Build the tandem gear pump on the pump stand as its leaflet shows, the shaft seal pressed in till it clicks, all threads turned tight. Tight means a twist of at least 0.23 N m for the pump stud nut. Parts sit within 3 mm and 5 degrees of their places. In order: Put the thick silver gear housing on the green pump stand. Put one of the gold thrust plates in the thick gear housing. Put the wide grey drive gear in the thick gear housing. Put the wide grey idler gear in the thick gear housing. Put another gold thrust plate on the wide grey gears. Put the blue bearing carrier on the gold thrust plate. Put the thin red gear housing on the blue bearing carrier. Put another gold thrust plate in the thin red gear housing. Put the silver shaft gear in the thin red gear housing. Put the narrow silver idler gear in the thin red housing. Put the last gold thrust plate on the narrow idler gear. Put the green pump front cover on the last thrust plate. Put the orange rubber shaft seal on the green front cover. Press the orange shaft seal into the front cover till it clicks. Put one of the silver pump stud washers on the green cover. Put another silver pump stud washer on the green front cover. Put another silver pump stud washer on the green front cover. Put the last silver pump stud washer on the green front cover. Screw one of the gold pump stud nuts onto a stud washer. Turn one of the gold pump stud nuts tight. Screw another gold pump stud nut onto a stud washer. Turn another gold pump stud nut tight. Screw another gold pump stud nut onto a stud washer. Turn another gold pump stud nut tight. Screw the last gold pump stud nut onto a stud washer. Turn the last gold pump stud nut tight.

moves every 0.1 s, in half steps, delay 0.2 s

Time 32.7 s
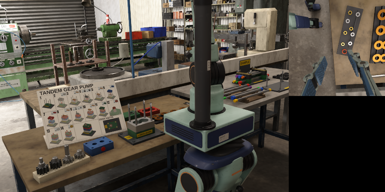C516 R567591613501600501426500567056e553469543

R430524540500454502500
R430530538500454500500
R428536540502454500500
R432540541502456502500
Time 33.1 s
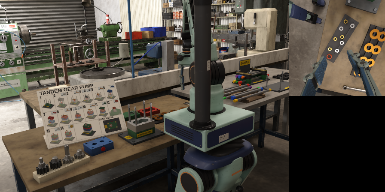C516 R552595622500600500408500538056e548472551

R432542539502456502500
R435544537502458500500
R433546537502458500500
R434546539500456502500
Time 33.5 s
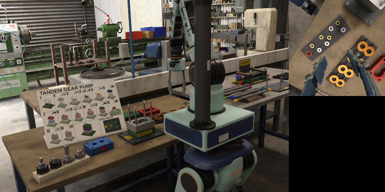C516 R537604631500600500400500506056e543477562

R436544540500456502500
R434546539502456500500
R435546537502458500500
R437550534502460500500
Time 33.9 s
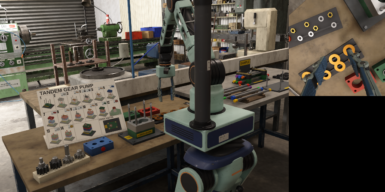C516 R522614639500600499404500473056e537486573

R455560527502470500500
R468566519502480502500
R484554509502490502500
R495534503
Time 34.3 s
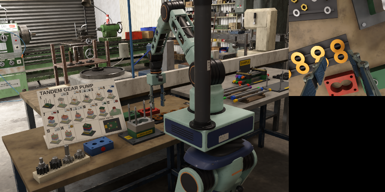C516 R511626646501600500414500449056e531497583

R500516500
R500506500500500500500
hold
hold
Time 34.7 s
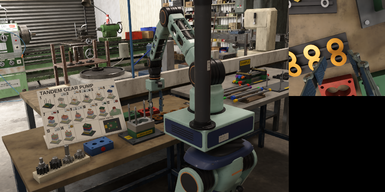C516 R509633647500600500416500446056e530502587

R502516498
R503532496
R501540496
R500534498
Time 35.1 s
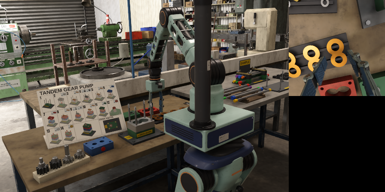C516 R509635646500600500416500446056e530503587

R500520500
hold
hold
hold
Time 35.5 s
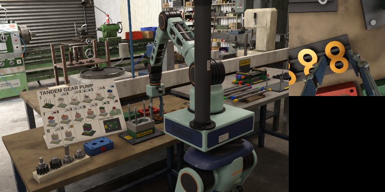C516 R509641646500600500416500446056e529507590

R500500500500500500485
hold
hold
hold
hold
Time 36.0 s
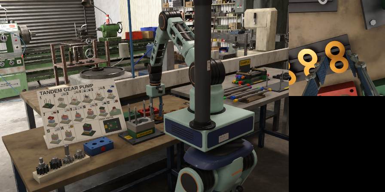C516 R509641646500600500416500446044e529507590

hold
R500494500500500500496
R500480500
R500456500
R500430500
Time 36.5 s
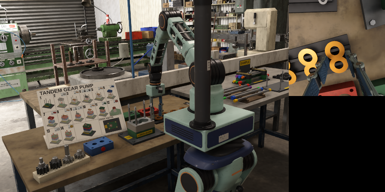C516 R509640646500600500416500446043e529506590

R499408496500504500500
R496394489500510500500
R488404474500522500500
R481422458498536500500
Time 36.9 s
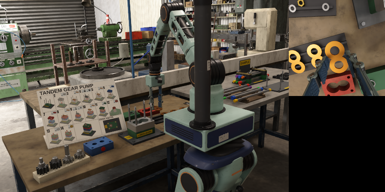C516 R509624645500600501415500448043e531498584

R477442447498546500500
R476452443498550500500
R474458441500550500500
R472458438498550500500
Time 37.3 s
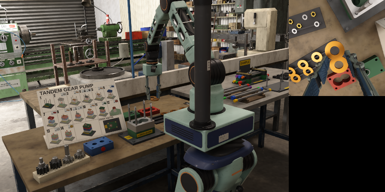C516 R505608636499600501403500474043e530487571

R474458439498552500500
R476460441498552500500
R474464441498550500500
R472466440498552500500
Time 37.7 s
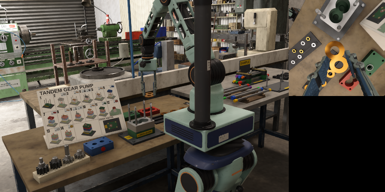C516 R500599623499600501401499513043e529479558

R474470439500552498500
R474478439500552500500
R476484443500550500500
R478490451498544500500
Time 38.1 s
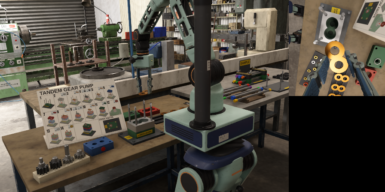C516 R494592609500600501413499549043e530474547

R484496465498532500500
R492500478498520500500
R495500483500514500500
R493504483500514500500
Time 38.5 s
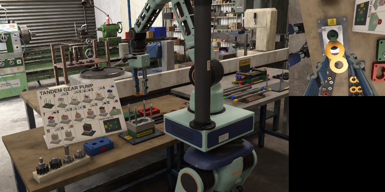C516 R490590600500600501431500572043e531472540

R491520480500516500500
R491546480500516500500
R493574484500514502500
R495594493
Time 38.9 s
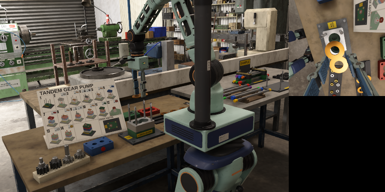C516 R488594596500600500440500580043e530472539

R498600500
R500598500
R500578500
R500548500
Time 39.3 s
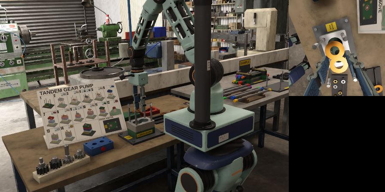C516 R487614595500600500444500583043e521477545

R500524500
R502508500500500500500
hold
R500500500
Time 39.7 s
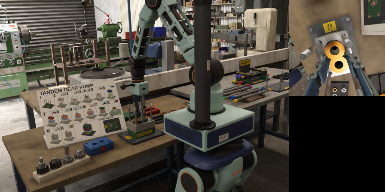C516 R487624595500600500444499583043e515482551

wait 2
R500500498
R500502498
R498504498
R500504500
